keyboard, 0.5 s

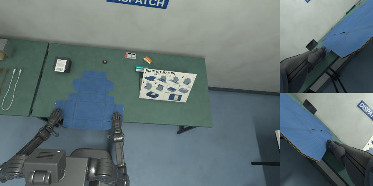R -29 1463 294, -3 95 31, -10 -31 94, 26, tips 46 87 63, 23 123 78, 3 130 84, -15 123 81, -33 102 73. L -487 1463 309, 6 95 31, -17 32 -93, 25, tips 47 -88 62, 23 -120 81, 5 -130 84, -15 -122 81, -33 -101 75. Base. Camera 2227, 11 93 36, 99 -12 0

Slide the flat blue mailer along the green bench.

R> a49 s22 x3 index 0 -1 1 middle 0 -2 2 ring 0 -1 1 L> a49 s22 x2 index -1 -1 0 middle -2 2 1 little -1 -2 -2
